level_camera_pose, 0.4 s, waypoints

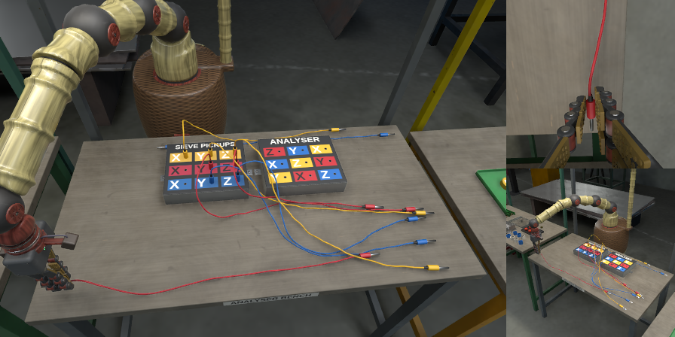R -412 741 304, 0 100 -1, 13 -1 -99, 13. Base. Camera 809, 2 75 66, 100 -3 0
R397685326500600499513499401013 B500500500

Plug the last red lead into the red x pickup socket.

R426668344546588505512499401000
